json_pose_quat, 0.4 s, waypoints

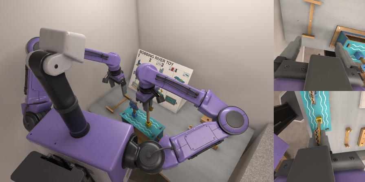R 322 -147 271, 0 0 -100, 93 -38 0, 10. L 474 93 192, 0 0 -100, -35 -94 0, 94. Base. Camera -171 -330 898, 65 30 -70, 36 -93 -7
{"right": {"position": [0.322, -0.147, 0.271], "rotation": [0.000, 0.830, 0.558, 0.000], "gripper": 0.010}, "left": {"position": [0.474, 0.093, 0.192], "rotation": [0.001, 0.984, -0.178, 0.001], "gripper": 0.094}, "base": [0.000, 0.000, 0.000]}

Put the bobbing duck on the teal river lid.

{"right": {"position": [0.322, -0.147, 0.222], "rotation": [0.000, 0.830, 0.558, 0.001], "gripper": 0.000}}
